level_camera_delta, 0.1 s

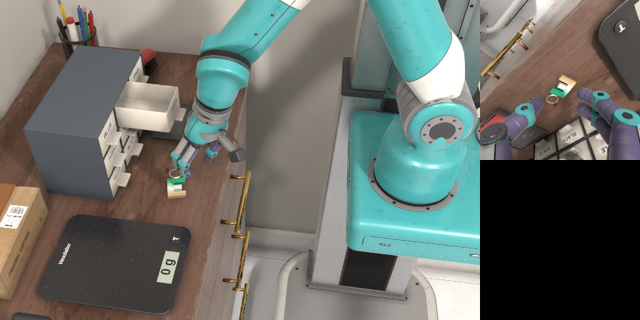R -75 697 668, -23 97 5, -72 -14 -68, 34, tips 0 -25 123, 10 24 123, -10 24 123. Camera 792, 0 72 70, 100 0 0

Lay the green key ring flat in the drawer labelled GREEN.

R485522512491526507501t500500500i500501500m500501500
